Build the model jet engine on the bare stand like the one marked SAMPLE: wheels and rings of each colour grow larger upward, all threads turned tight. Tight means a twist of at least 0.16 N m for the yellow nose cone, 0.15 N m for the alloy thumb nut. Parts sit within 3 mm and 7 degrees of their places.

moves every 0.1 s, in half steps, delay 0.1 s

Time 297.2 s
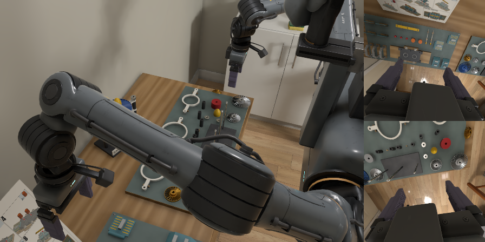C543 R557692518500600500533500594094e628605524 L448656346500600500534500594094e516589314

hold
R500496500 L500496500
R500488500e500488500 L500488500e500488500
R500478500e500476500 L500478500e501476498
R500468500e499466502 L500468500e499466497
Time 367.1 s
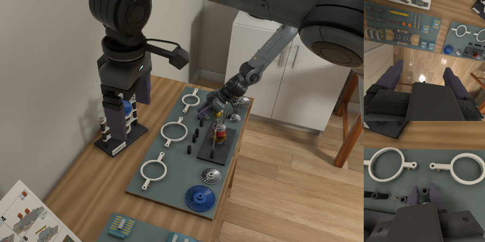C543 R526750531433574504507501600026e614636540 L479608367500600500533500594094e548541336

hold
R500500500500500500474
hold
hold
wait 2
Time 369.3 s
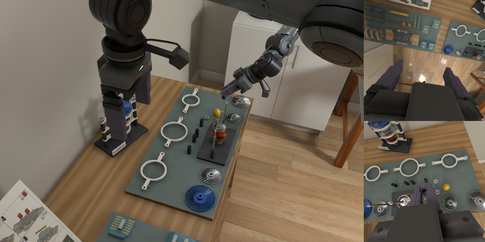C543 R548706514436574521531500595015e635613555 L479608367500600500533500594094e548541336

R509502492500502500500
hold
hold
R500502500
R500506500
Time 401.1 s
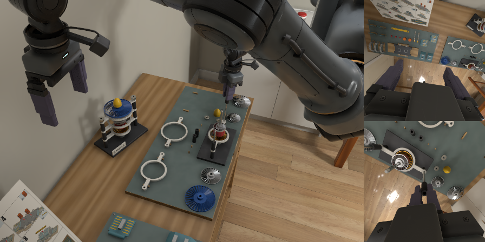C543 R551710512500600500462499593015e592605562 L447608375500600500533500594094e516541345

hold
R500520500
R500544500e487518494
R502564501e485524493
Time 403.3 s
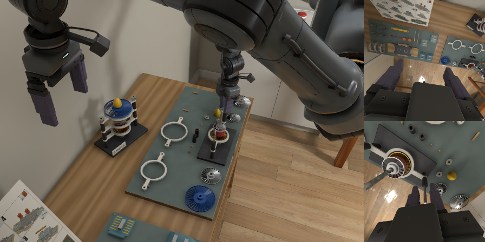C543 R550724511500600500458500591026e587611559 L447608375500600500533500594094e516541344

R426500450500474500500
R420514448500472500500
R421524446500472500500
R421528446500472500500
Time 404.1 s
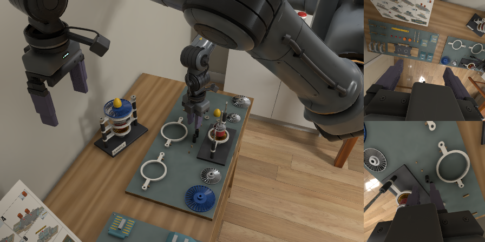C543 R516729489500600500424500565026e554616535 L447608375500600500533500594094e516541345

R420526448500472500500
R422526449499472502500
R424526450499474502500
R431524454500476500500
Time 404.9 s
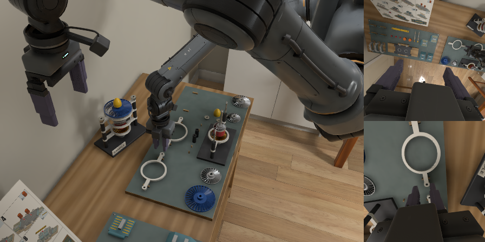C543 R487740470501600500406501533026e538626498 L447608375500600500533500594094e516541345

hold
hold
R500524500
R500548500
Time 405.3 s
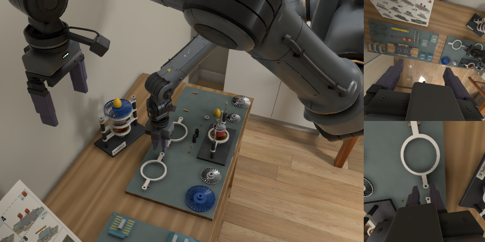C543 R486741470500600500405500532026e538626498 L447608375500600500533500594094e516541345

R503554499
R499548502
R499540502
R501528498
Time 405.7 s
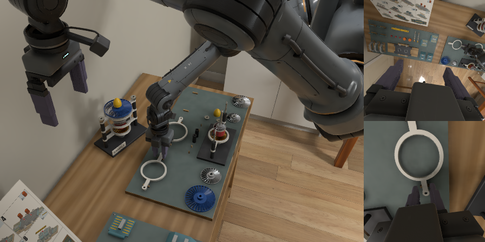C543 R486751470500600500405500532026e540635490 L447608375500600500533500594094e516541345

R498514499
hold
R500500500
hold
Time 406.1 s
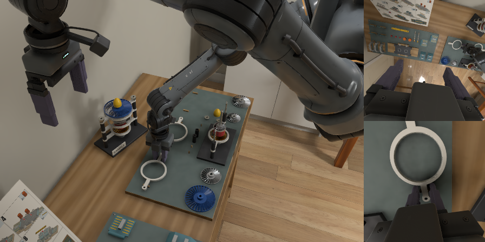C543 R486755470500600500405500532026e542638485 L447608375500600500533500594094e516541345

hold
R500500500500500500474
hold
hold
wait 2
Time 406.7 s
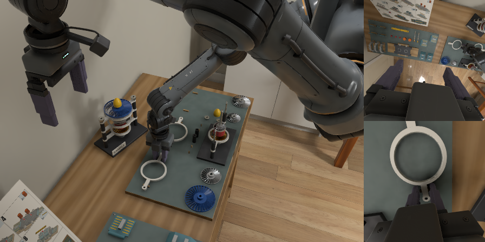C543 R486755470500600500405500532023e542638485 L447608375500600500533500594094e516541345

hold
R500496500
R500480500
R503462503
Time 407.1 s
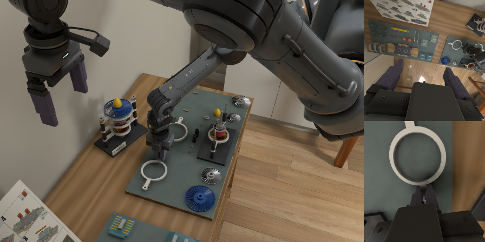C543 R486754470500600500405500532012e542638486 L447608375500600500533500594094e516541345

R517442512
R534426520
R545418530e509446608
R554420533
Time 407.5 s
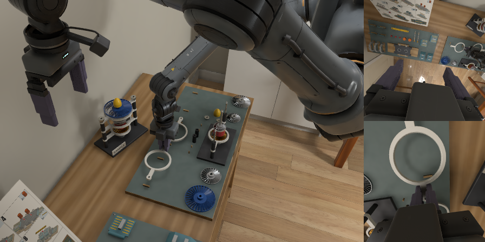C543 R491740473499600501405499532012e540628503 L447608375500600500533500594094e516541344

R561422537
R565426538
R569430540
R572434543
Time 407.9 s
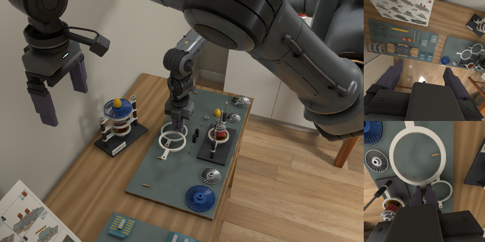C543 R505723481499600500405499532012e546616525 L447608375500600500533500594094e516541344

R575440546
R577446547e554460566
R581454548e561462564
R585460549
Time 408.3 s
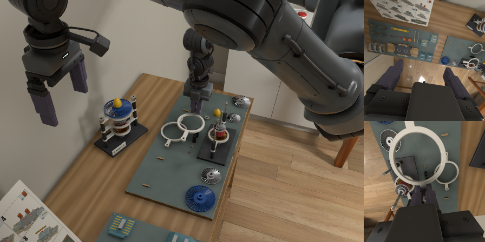C543 R522710491499600500405499532012e558607542 L447608375500600500533500594094e516541344

R588472552
R588488552501502498500
R583514548
R570534542
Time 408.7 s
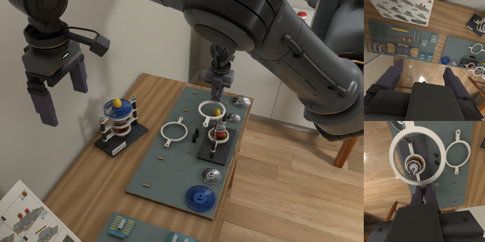C543 R541705502500600500405500533012e575603555 L447608375500600500533500594094e516541345

R544540525
R518536510e509510503
R503522503e500506500
Re500502500
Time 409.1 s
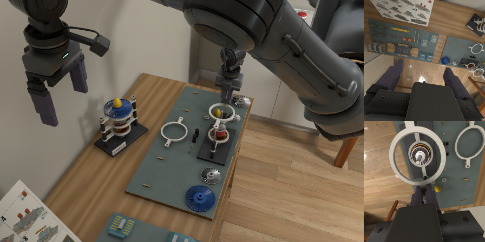C543 R549713507500600500405500533012e585606559 L447608375500600500533500594094e516541344

R502502501
hold
hold
R500504500
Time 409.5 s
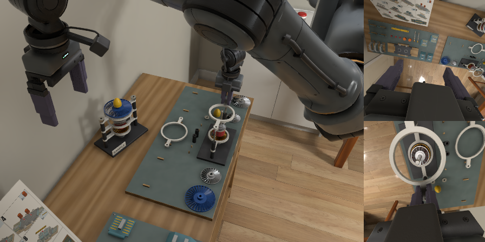C543 R550714507500600500406500533012e585606559 L447608375500600500533500594094e516541344

R500508500
R500510500
R499510502
R499512502499500502500
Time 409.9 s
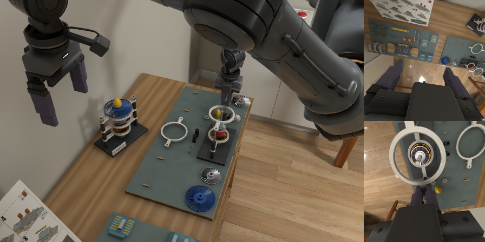C543 R550715507501600500405500533012e585607559 L447608375500600500533500594094e516541344

R498512499
R500510500
R500510500
R500510500
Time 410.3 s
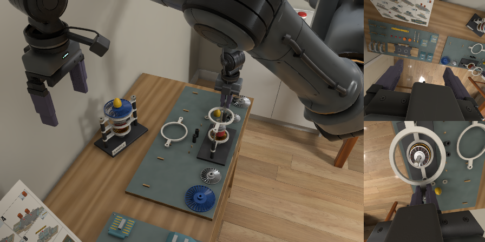C543 R550718507500600500405500533012e585609559 L447608375500600500533500594094e516541344

hold
R500502500
hold
hold
R500512500
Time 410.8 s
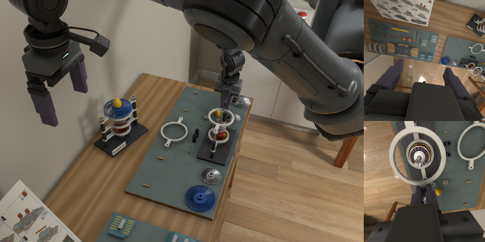C543 R550719507500600500405500533012e585610559 L447608375500600500533500594094e516541344

R500524500
R500530500
R498530499
R500530500
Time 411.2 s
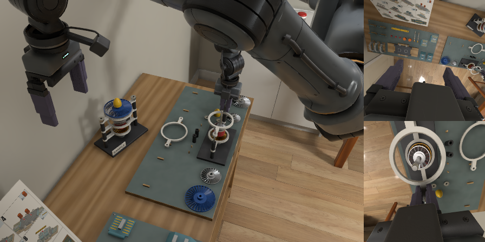C543 R550724507500600500405500533012e584612558 L447608375500600500533500594094e516541344

R500528500
R500526500
R500522500500500500511
R500512500
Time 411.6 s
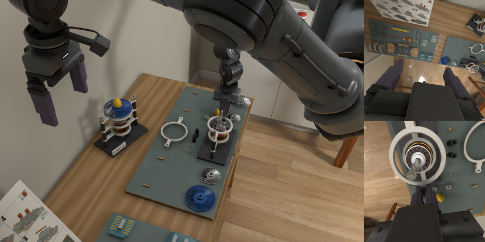C543 R549730507500600500405500533012e583616557 L447608375500600500533500594094e516541344

hold
hold
hold
hold
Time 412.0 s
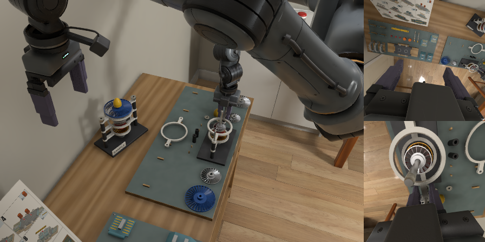C543 R549732507500600500405500533023e582617556 L447608375500600500533500594094e516541344

hold
hold
R500482500
R501468503500504500515e504478508
R505470510500514500500
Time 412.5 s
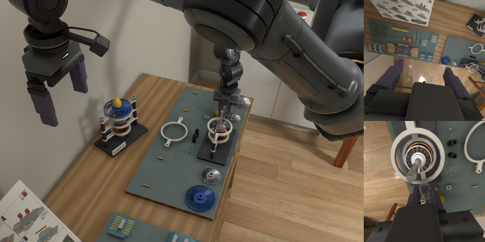C543 R549729507500600500406500533023e583616557 L447608375500600500533500594094e516541344

R511482516498524499500
R515496524498528499500
R518506529500530500500
R518512529500530500500
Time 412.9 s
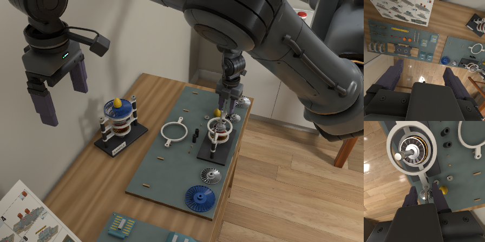C543 R552726511500600499413500550038e588613559 L447608375500600500533500594094e516541345

R518514529500530500500
R518516529500532500500
R519518532500532500500
R521518532500534500500
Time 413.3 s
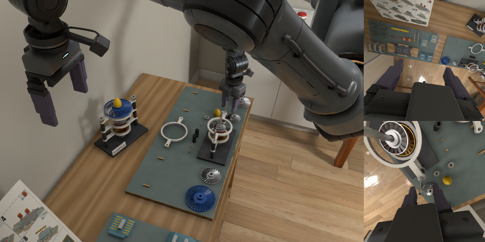C543 R556729518500600500428500569038e595614562 L447608375500600500533500594094e516541345

R520518534500534500500
R521518532500534500500e526500504
R521518532500536500500e523494506
R518518533500536500500e524500504
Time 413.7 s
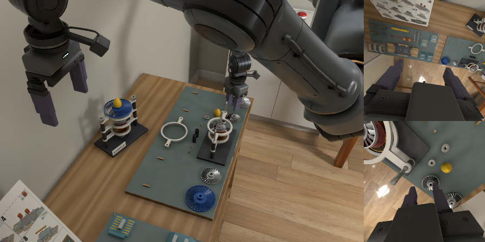C543 R561734525500600500449500586038e602614563 L447608375500600500533500594094e516541345

R519520532500534500500e525506502
R518524527500532500500e518504502
R514524521500528500500
R506518513500520500500
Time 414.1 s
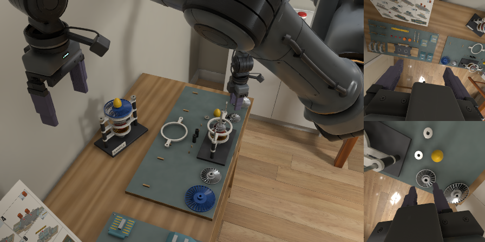C543 R565738532500600500473500596038e607615563 L447608375500600500533500594094e516541345

R503512505500512500500
hold
R500502500
hold
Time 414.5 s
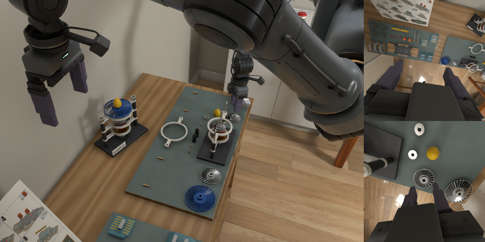C543 R566741533500600500481500598038e607616563 L447608375500600500533500594094e516541344

hold
R501524498
R501546498
R501552496
R501548498
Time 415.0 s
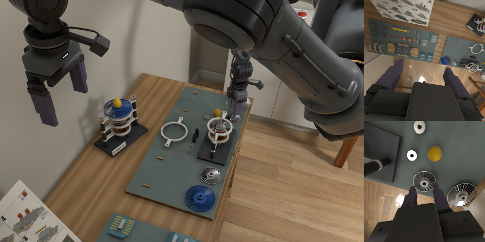C543 R566747533500600500481500598038e605619562 L447608375500600500533500594094e516541345

R500538500
R500526500
R500514500
hold
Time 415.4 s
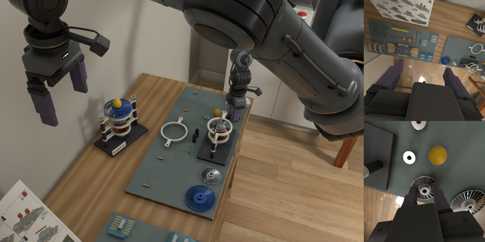C543 R566755533500600500481500598038e601624560 L447608375500600500533500594094e516541345

hold
hold
R500500500500502500462
hold
hold
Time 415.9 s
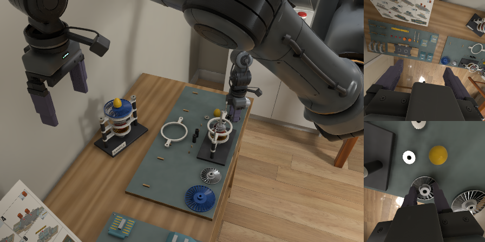C543 R566755532500600500481500598038e601624560 L447608375500600500533500594094e516541345

hold
hold
hold
hold
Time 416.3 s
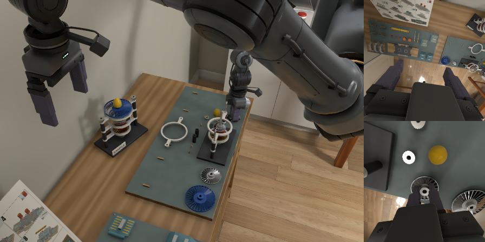C543 R566755533500600500482500598021e601624560 L447608375500600500533500594094e516541344

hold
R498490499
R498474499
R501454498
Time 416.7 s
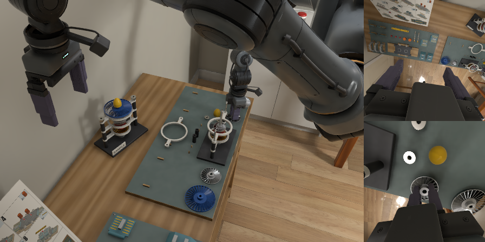C543 R566754532500600500482500598020e602624560 L447608375500600500533500594094e516541344

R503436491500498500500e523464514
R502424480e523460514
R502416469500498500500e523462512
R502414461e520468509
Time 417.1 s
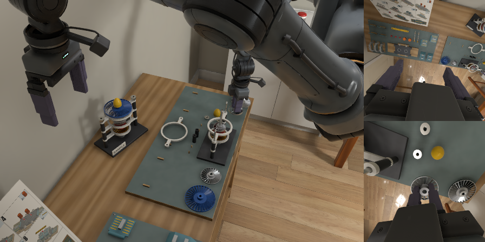C543 R566738529500600500481500598021e607617563 L447608375500600500533500594094e516541344

R499416453500498500500e509474505
R494418448e493478502
R489422444501498498500e475484500
R480428441501496498500e453486497
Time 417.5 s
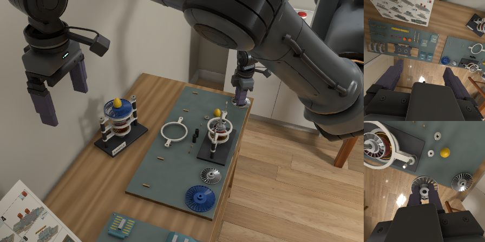C543 R565720519499600500479500598020e609610565 L447608375500600500533500594094e516541344

R473434436e435486493
R464442431
R454454430499498497500
R444472433
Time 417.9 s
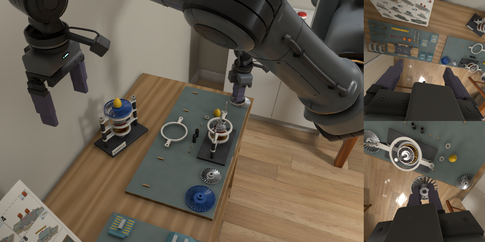C543 R558705504499600500477500597020e596607563 L447608375500600500533500594094e516541345

R436490439500498500500
R444504452
R461514470500498500500e452506474
R479514487e475502486
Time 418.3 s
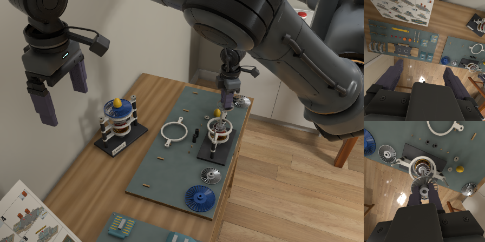C543 R546704492500600500476500597020e576608555 L447608375500600500533500594094e516541345

R491506495
hold
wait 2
R499502502
R501506503
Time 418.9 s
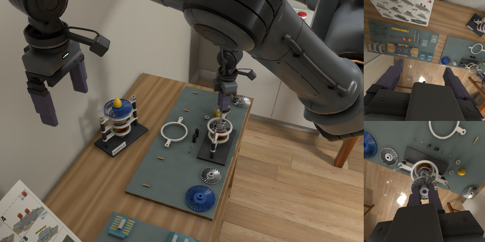C543 R544705491500600500476500597020e572609553 L447608375500600500533500594094e516541345

R501510503
R499510502
R500510500
R500510500
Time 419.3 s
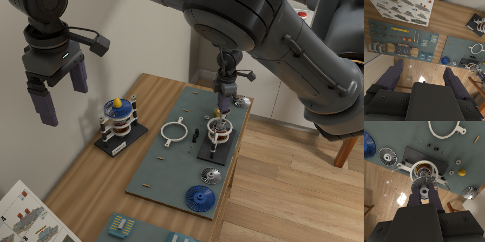C543 R544707492500600500476500597020e573610553 L447608375500600500533500594094e516541345

R500510500
hold
hold
hold
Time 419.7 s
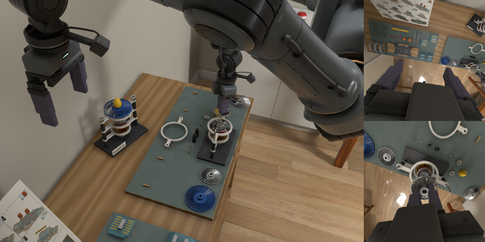C543 R544709492500600500476500597020e573611552 L447608375500600500533500594094e516541345

R500522500
R500548500
R500564500
R500566500
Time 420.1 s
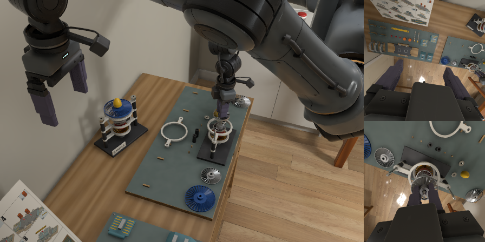C543 R544716492500600500476500597020e572614552 L447608375500600500533500594094e516541345

R500554500
R501534503499500502512
R501514503
R499504502500500500500
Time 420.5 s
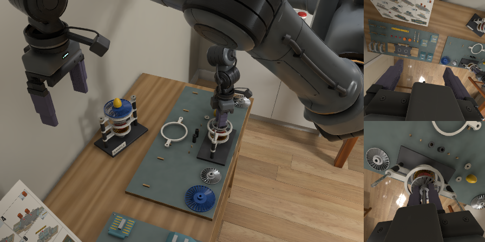C543 R544726492500600500476500597020e573621550 L447608375500600500533500594094e516541345

hold
hold
hold
R501482498e495484503
R494470498500498500506
